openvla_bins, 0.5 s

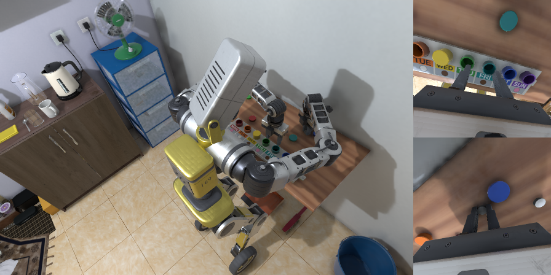R 502 -34 1260, 16 61 78, 34 71 -62, 19. L 315 8 1178, 16 61 78, 67 51 -54, 50. Base. Camera 1047, -15 -61 -78

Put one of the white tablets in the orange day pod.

125 121 119 128 128 128 38 91 63 183 128 128 128 116 128 128 128
